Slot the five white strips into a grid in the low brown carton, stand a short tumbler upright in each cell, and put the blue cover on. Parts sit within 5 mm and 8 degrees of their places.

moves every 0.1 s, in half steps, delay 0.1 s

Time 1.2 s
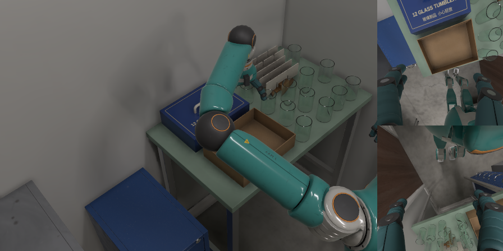C546 R631729452500600500406500467126t500425646i512574647m488574647e693691489 L522726483500600500594500533126t500575645i512426647m488426647e502681413

hold
B505502506
B516507520
B530513538
B541518551
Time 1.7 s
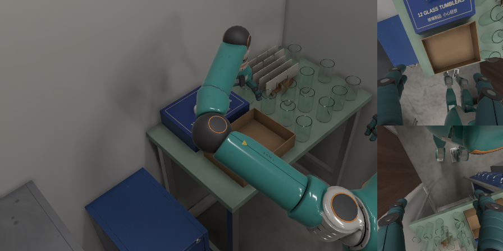C546 R622729457499600501408500461126t500425646i512574647m488574647e681691498 L512725481499600500592501539126t500575645i512426647m488426647e495680411

B546521558
B544520555
B536516546
B523510530
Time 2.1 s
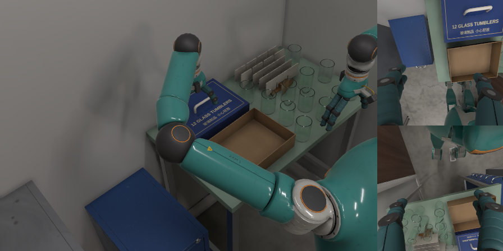C546 R595729470500600500415500448126t500425646i512574647m488574647e653691516 L483727477500600500585500552126t500575645i512426647m488426647e480681405

hold
B500501501
B499500500
B501501502
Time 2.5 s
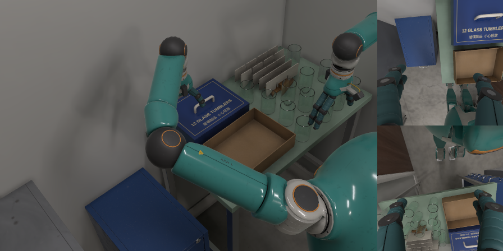C546 R590729471500600500417500445126t500425646i512574647m488574647e640691522 L478726475500600500583500555126t500575645i512426647m488426647e474681402

B503501504
B505502505
B506502506
B506502507
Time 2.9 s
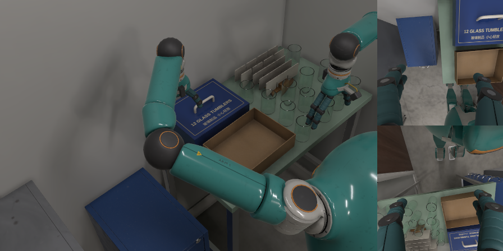C546 R587729472500600500417500444126t500425646i512574647m488574647e638691523 L475726474500600500583500556126t500575645i512426647m488426647e474681401

B506502508
B507503508
B507503509
B508503510
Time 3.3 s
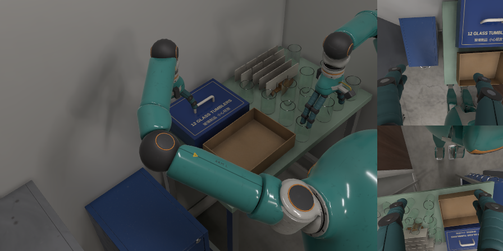C546 R582729473500600500419500442126t500425646i512574647m488574647e631691526 L470726472500600500581500559126t500575645i512426647m488426647e470681399

B508504511
B509504511
B509504511
B509504512
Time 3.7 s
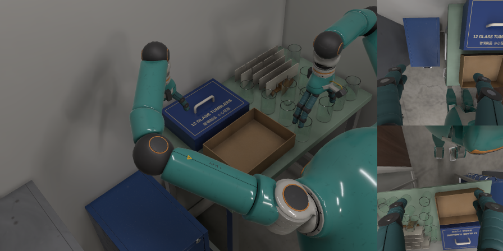C546 R576729475500600500421500439126t500425646i512574647m488574647e623691529 L464726470500600500579500561126t500575645i512426647m488426647e467681397

B509504512
B510504512
B510504512
B510504512
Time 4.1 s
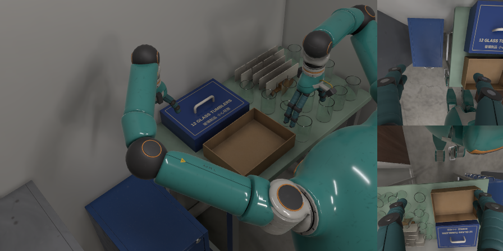C546 R570729476500600500423500436126t500425646i512574647m488574647e617691532 L458726467500600500577500564126t500575645i512426647m488426647e464681395

B510504512
B509503512
B509503512
B509504511
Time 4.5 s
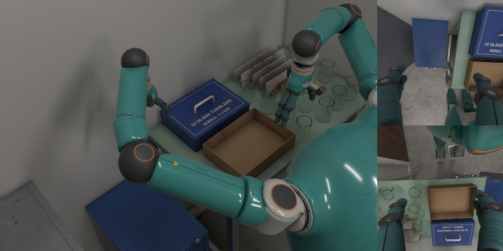C546 R564729478500600500425500433126t500425646i512574647m488574647e608691535 L452726465500600500575500567126t500575645i512426647m488426647e460681392

B509504510
B508503510
B507503510
B507503509
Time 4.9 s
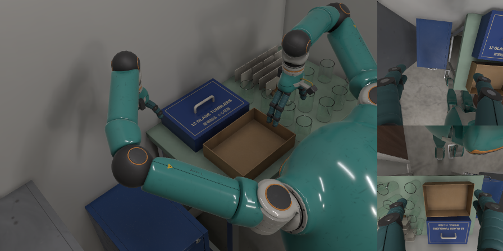C546 R557729479500600500428500431126t500425646i512574647m488574647e598691538 L446726462500600500572500569126t500575645i512426647m488426647e457681389

B507503508
B506502507
B505502506
B504502505
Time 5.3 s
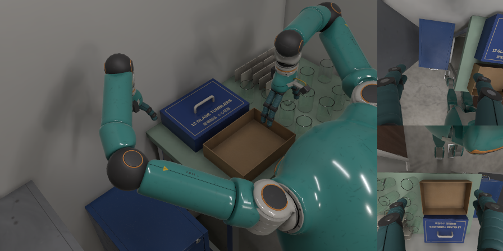C546 R553729479500600500429500429126t500425646i512574647m488574647e594691539 L442726460500600500571500571126t500575645i512426647m488426647e455681388

B503501504
B502501504
B502501503
hold
